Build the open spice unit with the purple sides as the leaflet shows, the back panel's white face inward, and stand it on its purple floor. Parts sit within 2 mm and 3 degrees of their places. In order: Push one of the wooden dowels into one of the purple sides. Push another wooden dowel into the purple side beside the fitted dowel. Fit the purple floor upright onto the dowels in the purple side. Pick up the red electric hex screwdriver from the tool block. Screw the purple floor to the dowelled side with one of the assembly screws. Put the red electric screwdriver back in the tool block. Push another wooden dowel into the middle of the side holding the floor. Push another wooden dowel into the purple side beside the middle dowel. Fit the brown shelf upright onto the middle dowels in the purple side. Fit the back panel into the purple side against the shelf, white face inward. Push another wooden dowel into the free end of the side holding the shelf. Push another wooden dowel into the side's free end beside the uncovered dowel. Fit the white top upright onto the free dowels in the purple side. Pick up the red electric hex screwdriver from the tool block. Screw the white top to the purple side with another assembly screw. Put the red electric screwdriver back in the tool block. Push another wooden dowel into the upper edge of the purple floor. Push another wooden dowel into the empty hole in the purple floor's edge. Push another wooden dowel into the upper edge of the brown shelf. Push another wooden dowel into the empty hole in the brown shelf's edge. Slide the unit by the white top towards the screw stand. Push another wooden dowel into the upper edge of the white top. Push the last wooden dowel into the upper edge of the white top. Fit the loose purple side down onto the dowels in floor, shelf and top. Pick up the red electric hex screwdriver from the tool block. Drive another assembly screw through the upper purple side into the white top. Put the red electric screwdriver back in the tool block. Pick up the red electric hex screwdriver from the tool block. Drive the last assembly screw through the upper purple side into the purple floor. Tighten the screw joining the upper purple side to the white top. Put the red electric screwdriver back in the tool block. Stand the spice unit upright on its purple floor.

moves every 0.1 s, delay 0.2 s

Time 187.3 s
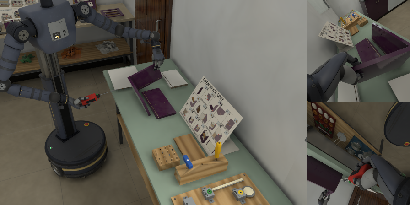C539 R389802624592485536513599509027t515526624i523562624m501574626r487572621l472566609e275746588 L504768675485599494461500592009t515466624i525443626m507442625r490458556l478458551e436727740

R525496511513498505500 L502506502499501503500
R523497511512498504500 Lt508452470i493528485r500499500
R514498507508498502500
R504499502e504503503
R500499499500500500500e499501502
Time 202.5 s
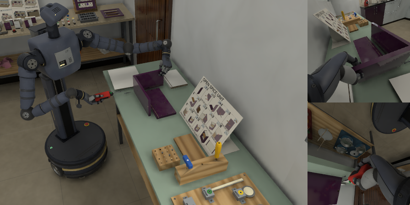C539 R410803632592501538488595527027t515526624i523562624m501574626r488572621l473565609e296802589 L512782679461591484462500592009t515467624i524443626m507442625r490457556l478458551e451758729

L499500500t501486496i498508497m499506498
Lt500501500i499499500m501499500
Rl499500500 Lt500501500i499498500m502498500
Lt500502500i499497500m501497500
Lt500503499i499496499m500496499
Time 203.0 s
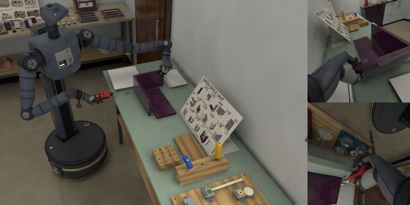C539 R409803632592501538488595527027t515526624i523562624m501574626r488572621l473565609e296802589 L512782679460590483462500592012t515468625i524442626m506442625r490457556l478458551e451758729

Lt500510499i499487499m500488500r500502503l500502504
Rl501501500 Lt500510500i500488500r500503504l500501503
Lt500507500r500501505l501502506
Lr500501503l501500503
Rl500499500 L500498501l500500503
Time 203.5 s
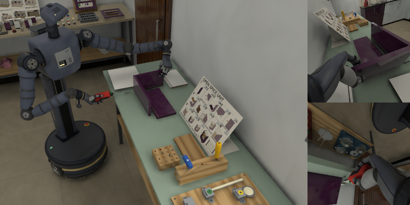C539 R410803632592501538488595527027t515526624i523562624m501574626r488572621l472565609e296802589 L512782679460590484462500592027t515475624i523433625m507433625r490458558l478459553e451758729

L504490502t500500501r500500502l500500502
L508481504r500500502
L510476504t500499500r500500502
L509477504r500500502l500500501
L506486502r500500502
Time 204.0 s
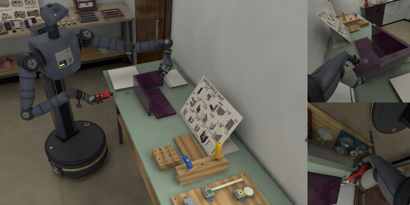C539 R410803632592501538488595527027t515526624i523562624m501574626r488572621l472565609e296802589 L514778680460590483462500592037t515480625i523427626m507428625r490460563l478460558e453755728

L502495501r500500502
hold
Ll501501501
hold
hold
R500497500 L499497500
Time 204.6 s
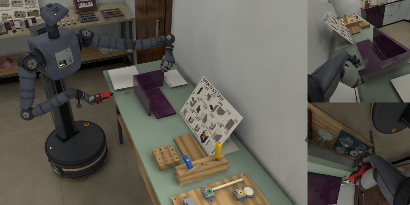C539 R410803632592501538488595527027t515526624i523562624m501574626r488572621l472565609e296802589 L517772681460590484462500592036t515479624i523427626m507428625r490460566l479461560e455749725

R500491501e500491499 L499491500e500491500
R500483501e499482500 L500483500e500482500
R499477500e499477500 L500477500e500476500
R499473500e501478499 L499473500e501476499
R500473500e502478499 L499473500e501476499
R500476500e500478500 L500477500e500477500
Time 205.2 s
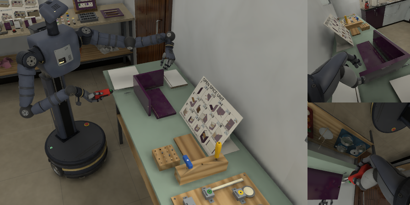C539 R410796633592501538488595527027t515526624i523562624m501574626r488572621l472565609e296796589 L517766681460590484462500592036t515479624i523427626m507428625r490460566l479461560e455743725

R500478500e499478500 L500479500e500478500
R499481500e498478500 L499481500e500480500
R499488500e497483501 L499488500e499485500
hold
hold
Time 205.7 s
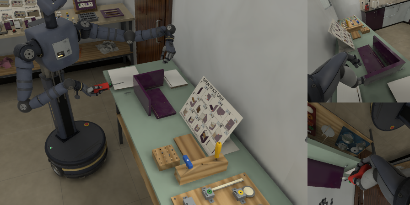C539 R410784632592501538488595527027t515526624i523562624m501574626r488572621l472565609e297784589 L517753681460590484462500592036t515479624i523427626m507428625r490460566l479461560e455731725

hold
hold
hold
Lt500501500i500499500
Lt500507501i499492501m499507497
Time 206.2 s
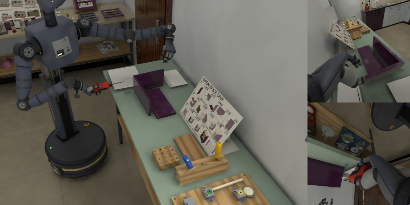C539 R410783632592501538488595527027t515526624i523562624m501574626r488572621l472565609e296782589 L517752681460590484462500592036t515479624i523427626m507428625r490460566l479461560e455729725

Lt499519502i496480501m498522480
Lt500528500i493472499m499528460
Lt500526498i494476497m501520459
Lt501516497i496487497m501506471
hold
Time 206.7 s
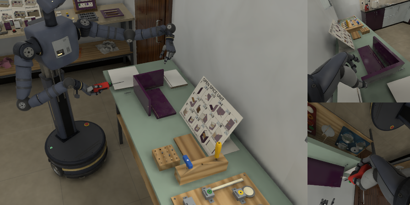C539 R410783632592501538488595527027t515526624i523562624m501574626r488572621l472565609e296782589 L517752681460590484462500592058t515501626i518402626m505454595r490460566l479461560e455729725

Lm500500495
Lm500500498
R499496496501500499500 L494501497501500498500t500493501i499507501
R496489487501501498500 L481503491502500495500t500489501i499512501
R494483479501502497500 L470505486503500493500t500487501i500512501
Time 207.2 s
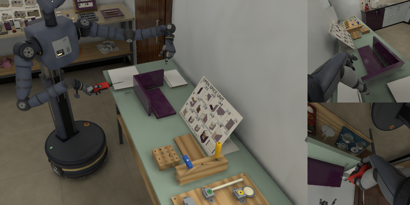C539 R410783632592501538488595527027t515526624i523562624m501574626r488572621l472565609e296782589 L517752681460590484462500592071t515512623i516396624m506456575r490460566l479461560e455729725

R494479475501503497500 L464505483503500491500t500489498i500507499
R496478473501503497500 L461505481504500490500t500489491i500507490
R500478473501503497500 L459506481504500490500t500487483i500510485
R504480475501504496500 L459507481504500490500t500490485i501510484
R513483481501504496500 L459507480503501490500t500489490i501510490
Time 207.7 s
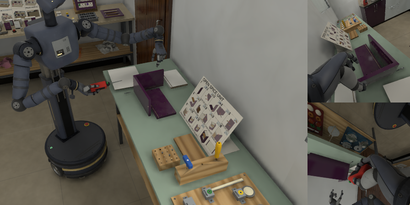C539 R408773620594496534494595530027t515526624i523562624m501574626r488572621l472565609e292778582 L500755672475596490461499592041t516492620i515415621m506456575r490460566l479461560e447743737

R522487488501503496500 L459506480503501490500t501489496i501510496
R529490494501503497500 L460507481504500490500t501490499i501509499
R530494498501503498500 L461508481504500490500t501493499i500502499m500500499
R531496500501503498500 L460508481504500490500t501493497i502509496m500500497r500500498l500499498
R530497502500502497500 L460509481504500489500t500501500i500505500m501500500r499500500l500499500
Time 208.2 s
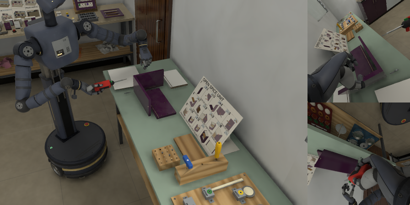C539 R416766612595490529501595531027t515526624i523562624m501574626r488572621l472565609e299777580 L481759663492600497461500592019t517476607i517429608m506456575r490460566l479461560e439750745

R530497502500502497500 L463512484505500488500t500501501i500504501m500500501r500500501
R530498502501502498500 L467516486505500488500t500501502i500501502r500500501l500500501
R531498503501502498500 L472519489505500487500t500497500
R531497503501502498500 L477521492506501486500t501490496i502511495m500500498r500500498l500500499
R531497502501503498500 L481523495506500486500t500498500i500501500m501500500r500500499l500501500
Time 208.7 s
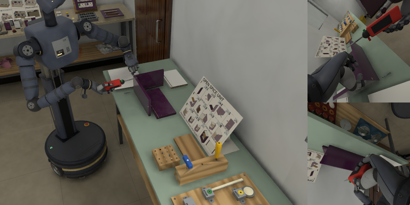C539 R433765613596486525506595532027t515526624i523562624m501574626r488572621l472565609e315779584 L462765654514599506461500592013t517473607i517435608m506456574r490460566l479460560e437754743

R530497502501503498500e526494503 L485525498505500487500i499498501m500500501r500500501
R530497503500502498500e525488492 L488526500505500486500m500500501r500500501
R530497502500502498500e525484487 L491527501506500486500
R531498502501502498500e525486495 L492528501506500486500
R531498502501502498500 L493528501505500486500
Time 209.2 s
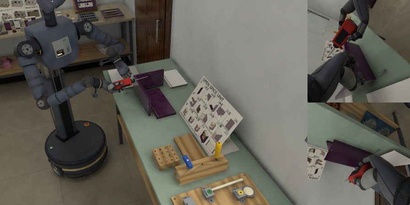C539 R450764615596482520511594532027t515526624i523562624m501574626r488572621l472565609e329777586 L454778652538591516461500592008t517470607i518437608m506456575r490460566l478461560e432761741

R530497502501502498500 L494528502505500487500
R530497502500502498500 L495528503505500488500
R530497502500502498500 L496527502504500489500
R530497502501502498500 L497526502503500491500
R531497503501502498500 L500523502502500495500
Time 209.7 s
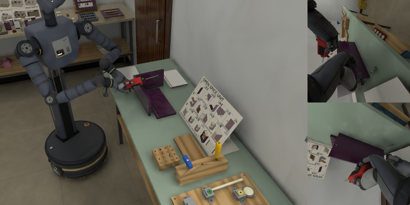C539 R469762616596478516516593533027t515526624i523562624m501574626r488572621l472565609e343771588 L451794653560576526461500592009t517470607i518436608m506456574r490460566l478461560e425767741

R529497503501502498500e524483503 L503518502501500498500
R519498502e515486497 L503511502
R506499499500501499500e505494497
Re500499499
hold
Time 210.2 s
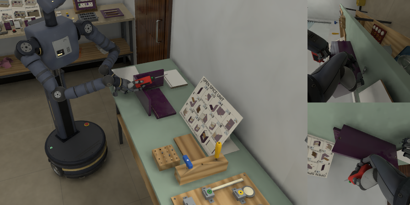C539 R482761617596475513520592533027t515526624i523562624m501574626r488571621l472565609e355764591 L452804654565571528461500592009t517470607i518436608m506456574r490460566l478461560e421770743

hold
hold
hold
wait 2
L500507501500502500500
L500513501500504500500
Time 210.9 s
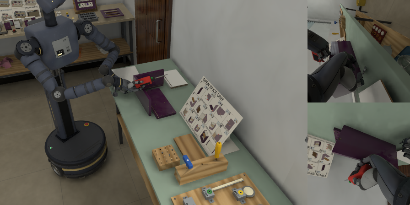C539 R482762617596474513520592533027t515526624i523562624m501574626r488572621l472565609e355764591 L452804654565571527461500592009t517470607i518436608m506456574r490460566l478461560e421770743

L499514502
L499510501
L499505500
R500499500
Lt501496500i501504500
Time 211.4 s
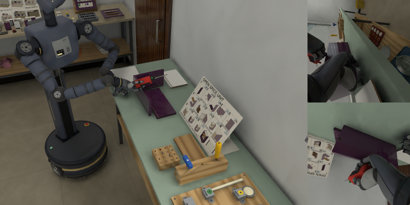C539 R482762617596474513520592533027t515526624i523562624m501574626r488572621l472565609e355764591 L452809654566571525464500593009t517470607i518436608m506456574r490460566l478461560e420769745

Lt501495500i501505500
Li501505500
Li500506500
Li500505500
Lt500499500i501506500
